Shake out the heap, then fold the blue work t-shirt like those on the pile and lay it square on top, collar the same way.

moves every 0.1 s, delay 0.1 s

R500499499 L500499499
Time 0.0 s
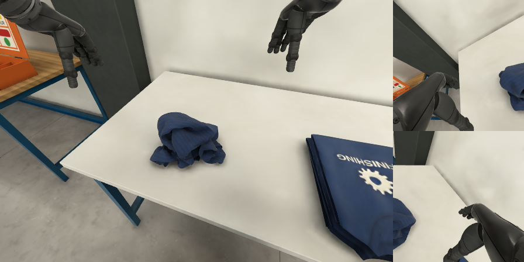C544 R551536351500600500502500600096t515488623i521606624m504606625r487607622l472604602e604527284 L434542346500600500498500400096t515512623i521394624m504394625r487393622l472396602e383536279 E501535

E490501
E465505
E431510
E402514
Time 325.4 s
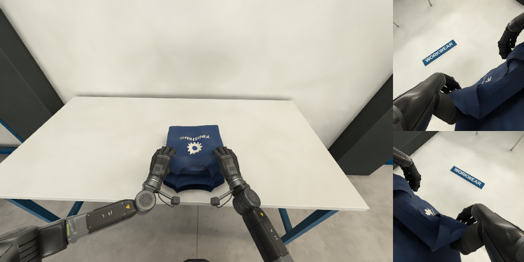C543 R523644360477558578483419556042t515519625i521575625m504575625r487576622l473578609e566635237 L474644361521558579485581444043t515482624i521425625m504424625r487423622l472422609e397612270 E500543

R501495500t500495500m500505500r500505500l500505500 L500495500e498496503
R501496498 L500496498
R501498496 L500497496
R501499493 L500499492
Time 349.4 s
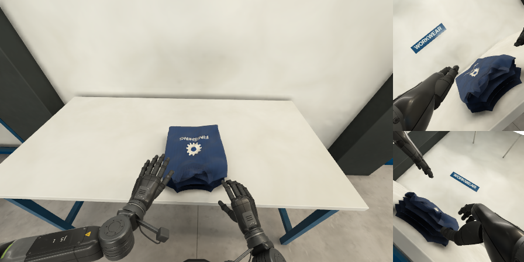C543 R529646318477558578483419556053t558540618i523611620m504604627r486596622l471589608e557625193 L468637324513583554481555419030t555397575i526357597m504347602r482355597l460377585e381601260 E500543

Rt485541471i501511491m501521486r498523485l494521485
Rt489517487i501506494m500510491r499510491l497510491
Rt491505499m500507493r499507493l499505494
R500500502t495502500l499504495
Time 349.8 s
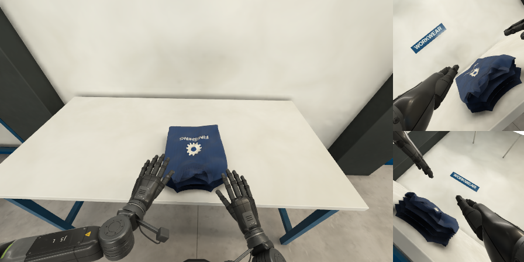C543 R529646318477558578483419556028t561602574i526641600m505649607r483640603l461619590e557625193 L468637324513583554481555419029t556396574i526357597m504347602r482355597l460377585e381601260 E500543

R498500507498499499500 L503501505
R495499513495499499500 L506503509
R490497523492498498500 L511506517499501500500
R486496531489498497500 L514509523498502500500
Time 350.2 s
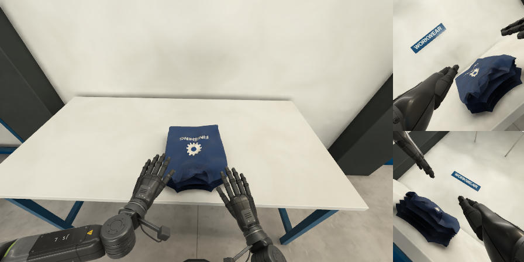C543 R528646321476561576482421558030t556604574i527644597m504653602r482645598l460623585e563626197 L469638326513583554481555419029t556396574i526357597m504347602r482355597l460377585e382602261 E500543

R484497538486498495500 L517511528498503500500
R483500540483498494500 L518512530e516507521
R483502540483498494500 L517513530499503500500
R483503540485497494500 L515514530
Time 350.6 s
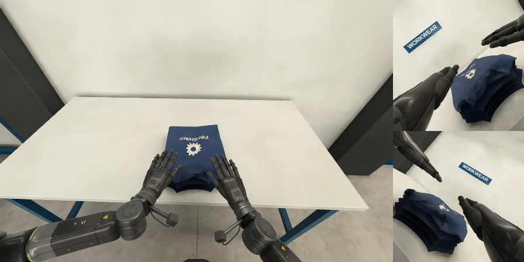C543 R521646333478574564477433570030t556604574i527644597m504653602r482645598l460623585e590628227 L475642335514585552478553418029t556396574i526357597m504347602r482355597l460377585e387605267 E500543

R486507539489498496500 L511516531499502500500
R490511539492499497500 L507518533
R494517535 L503520532
R497518531 L501520529e513503512
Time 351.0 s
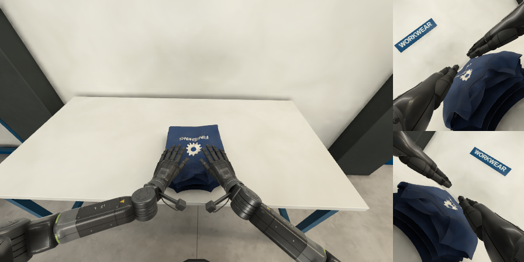C543 R517649346482584551471446579030t556604574i527644597m504653602r482645598l460623585e591626252 L480647345515585550476552418029t556396574i526357597m504347602r482355597l460377585e394607273 E500543

R499516522 L500516522e510502509
R499509515 L499510515
R500504507 L499504507
hold
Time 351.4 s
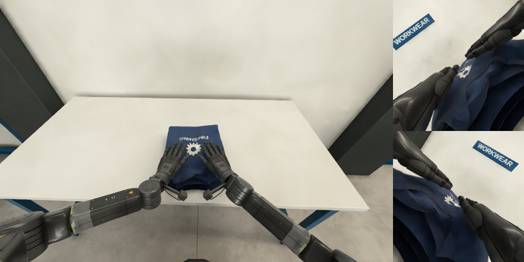C543 R516656357482585549471448580030t556604574i527644597m504653602r482645598l460623585e587626258 L480655356515585550476552418029t556396574i526357597m504347602r482355597l460377585e398609276 E500543

L500499499
hold
R500499499
hold
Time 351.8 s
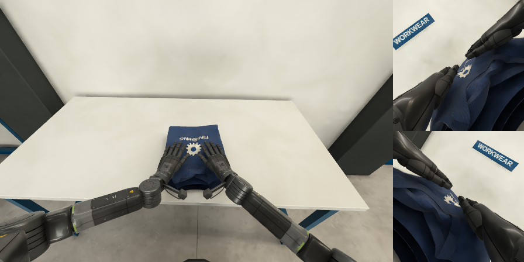C543 R516656358482585549471448580030t556604574i527644597m504653602r482645598l460623585e587626259 L480656357515585550476552418029t556396574i526357597m504347602r482355597l460377585e399609277 E500543

R500499499
R500499498 L500499498
hold
R500499499
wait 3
R500500499
R500501499 L500501499
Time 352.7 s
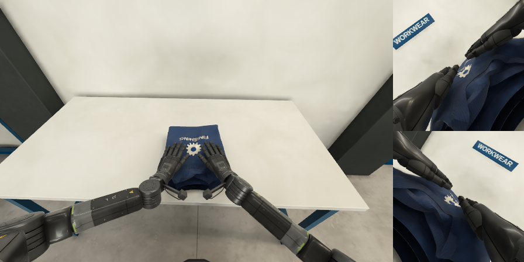C543 R515656358482585549471448580030t556604574i527644597m504653602r482645598l460623585e586626258 L480656357515585550476552418029t556396574i526357597m504347602r482355597l460377585e399609276 E500543

R500502499 L500502499
R500503500 L500504499
R500504500 L500504500
R500505499 L500505500
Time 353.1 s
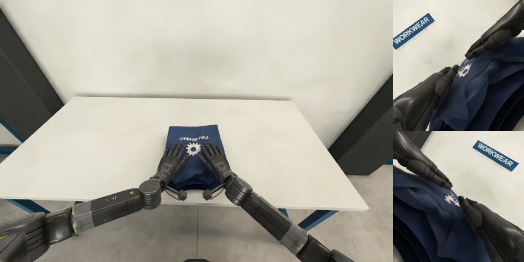C543 R515657358482585549471448580030t556604574i527644597m504653602r482645598l460623585e586627258 L480657357515585550476552418029t556396574i526357597m504347602r482355597l460377585e399609276 E500543

R500505499 L500505500
R501506499 L501506499500501501500
R501506500e501499502 L501506499
R500506500e501499502 L500506499
